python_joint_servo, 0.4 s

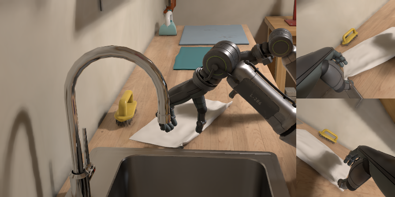R joints 14 4 131 -13 -90 14, 605 -291 71, 32 -9 -94, 91 -24 34, 60, tips 17 16 148, 25 95 149, 5 95 149, -15 95 145, -33 97 130. L joints 41 -9 93 6 -94 -1, 712 7 68, -3 -13 -99, -93 37 -2, 60, tips 18 -17 148, 25 -95 149, 5 -95 149, -15 -95 145, -33 -98 130. Torso joints 789. Camera 653 1013 527, 15 -92 -35, -99 -14 -4
right.servo_j([0.251, 0.075, 2.288, -0.219, -1.577, 0.239])
right.gripper.move(0.060)
right.move_thumb(0.017, 0.016, 0.148)
right.move_index(0.025, 0.095, 0.149)
right.move_middle(0.005, 0.095, 0.149)
right.move_ring(-0.015, 0.095, 0.145)
right.move_little(-0.033, 0.097, 0.130)
left.servo_j([0.712, -0.164, 1.620, 0.110, -1.636, -0.012])
left.gripper.move(0.060)
left.move_thumb(0.018, -0.017, 0.148)
left.move_index(0.025, -0.095, 0.149)
left.move_middle(0.005, -0.095, 0.149)
left.move_ring(-0.015, -0.095, 0.145)
left.move_little(-0.033, -0.098, 0.130)
torso.move(0.789)

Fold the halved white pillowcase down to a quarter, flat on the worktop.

right.servo_j([0.351, 0.298, 2.172, 0.207, -1.562, 0.199])
right.gripper.move(0.061)
right.move_thumb(0.017, 0.017, 0.148)
left.servo_j([0.774, -0.123, 1.535, 0.352, -1.648, -0.265])
left.move_thumb(0.017, -0.017, 0.148)
